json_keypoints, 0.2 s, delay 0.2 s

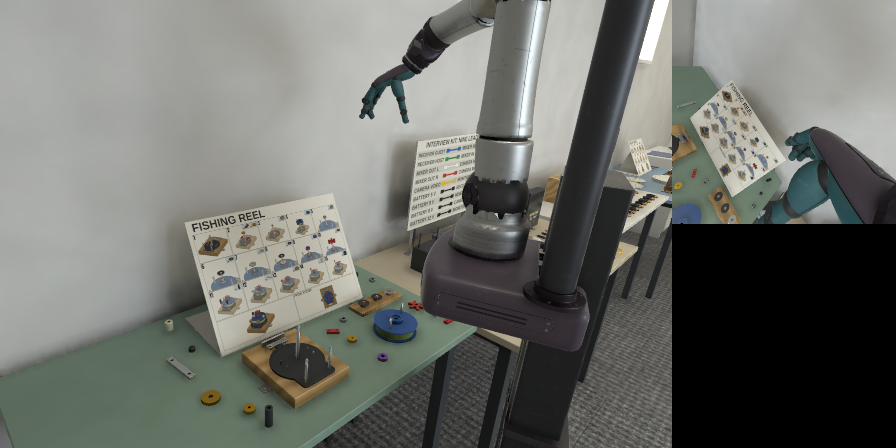R 382 -290 587, 0 0 -100, 100 0 0, 91, tips 15 -12 123, 19 105 124, 4 83 123, -13 91 123, -28 98 105. Base. Camera 17 857 732, 36 -86 -35, -91 -41 6
{"arm": {"points": [382.6, -290.1, 706.7, 326.8, -290.1, 586.8, 438.2, -290.1, 586.6], "thumb": [15.0, -12.0, 123.1], "index": [19.0, 105.5, 124.2], "middle": [3.5, 83.2, 123.0], "ring": [-12.7, 91.0, 122.6], "little": [-27.6, 98.1, 105.4]}, "base": [0.0, 0.0, 0.000]}

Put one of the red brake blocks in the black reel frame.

{"arm": {"points": [382.6, -290.2, 706.8, 336.8, -290.1, 586.9, 428.2, -290.1, 586.7], "thumb": [14.9, -12.0, 123.1], "index": [15.6, 105.7, 124.2], "middle": [6.4, 43.3, 74.6], "ring": [-9.6, 40.4, 66.2], "little": [-21.1, 38.9, 62.9]}}
